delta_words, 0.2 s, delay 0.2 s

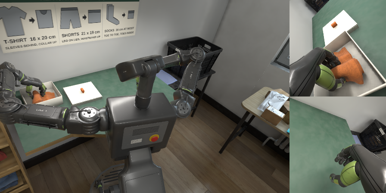R 67 696 994, 1 100 0, 1 0 100, 35, tips 15 22 125, 21 72 126, 4 72 125, -12 73 121, -27 74 110. L -520 772 865, 0 100 0, -77 0 -64, 36, tips 15 -21 124, 21 -72 125, 4 -72 125, -12 -73 121, -28 -75 109. Base. Camera 820, 10 61 78, 99 -16 0

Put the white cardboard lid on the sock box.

R open 1t500501500i500500500m500500501r500500500l500500500 L up 6t500501500i500499500m500500500r500500500l500500500 B500500500
